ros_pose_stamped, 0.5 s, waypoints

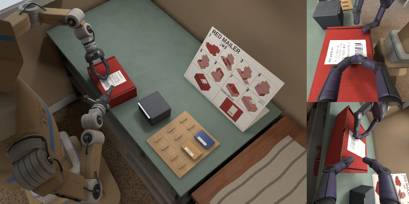R 392 70 863, 60 69 -41, 56 0 83, 21, tips 0 -18 145, 0 19 147. L 407 170 847, 1 -70 -71, -100 -1 0, 0, tips 0 5 145, 0 -6 145. Base. Camera 186 -701 1985, 27 46 -84, 87 -50 0
right_pose: {position: {x: 0.3917, y: 0.0697, z: 0.8627}, orientation: {x: 0.459, y: 0.701, z: 0.540, w: 0.076}}
right_gripper: {position: 0.0213}
right_thumb: {thumb_x: 0.0000, thumb_y: -0.0184, thumb_z: 0.1455}
right_index: {index_x: 0.0000, index_y: 0.0194, index_z: 0.1469}
left_pose: {position: {x: 0.4070, y: 0.1697, z: 0.8468}, orientation: {x: 0.657, y: -0.652, z: 0.270, w: 0.266}}
left_gripper: {position: 0.0000}
left_thumb: {thumb_x: 0.0000, thumb_y: 0.0053, thumb_z: 0.1448}
left_index: {index_x: 0.0000, index_y: -0.0058, index_z: 0.1455}
base: {forward: 0.0000, left: 0.0000, turn_left: 0.000}

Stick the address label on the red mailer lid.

right_pose: {position: {x: 0.3916, y: 0.0693, z: 0.8544}, orientation: {x: 0.458, y: 0.702, z: 0.540, w: 0.078}}
right_gripper: {position: 0.0352}
right_thumb: {thumb_x: 0.0000, thumb_y: -0.0326, thumb_z: 0.1485}
right_index: {index_x: 0.0000, index_y: 0.0187, index_z: 0.1461}
left_pose: {position: {x: 0.4652, y: 0.1699, z: 0.8458}, orientation: {x: 0.659, y: -0.652, z: 0.266, w: 0.264}}
left_thumb: {thumb_x: 0.0000, thumb_y: -0.0242, thumb_z: 0.1243}
left_index: {index_x: 0.0000, index_y: 0.0338, index_z: 0.1137}
base: {forward: 0.0001, left: 0.0001, turn_left: 0.000}
